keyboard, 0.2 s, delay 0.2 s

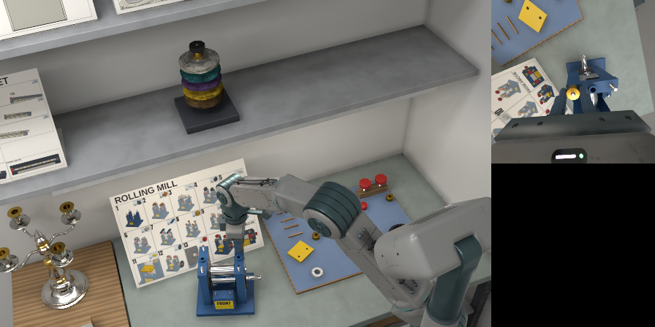R -100 1238 993, -1 100 0, -5 0 -100, 25. Base. Camera 1417, -4 68 73, 100 6 0

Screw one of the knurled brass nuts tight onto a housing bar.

> x25
